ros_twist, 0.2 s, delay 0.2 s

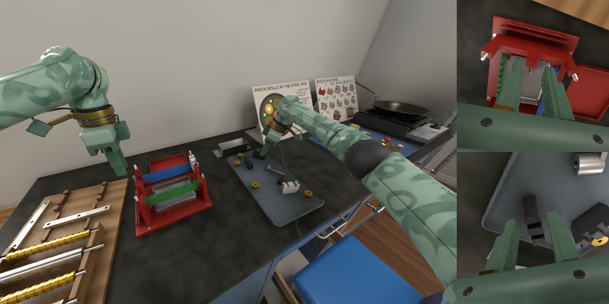R 683 -291 972, 18 26 -95, -83 55 0, 33. L 518 183 1096, -4 0 -100, 97 26 -4, 22. Base. Head -12 34. Camera 170 -19 1347, 81 -18 -57, -21 -98 0

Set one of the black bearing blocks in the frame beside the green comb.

right_twist: {linear: {x: -0.002, y: 0.001, z: -0.002}, angular: {x: 0.00, y: 0.00, z: 0.00}}
right_gripper: {position: 0.033}
left_twist: {linear: {x: 0.000, y: 0.000, z: 0.000}, angular: {x: 0.00, y: 0.00, z: 0.00}}
left_gripper: {position: 0.022}
cmd_vel: {linear: {x: 0.000, y: 0.000}, angular: {z: 0.00}}
head: {pan: 0.00, tilt: 0.00}
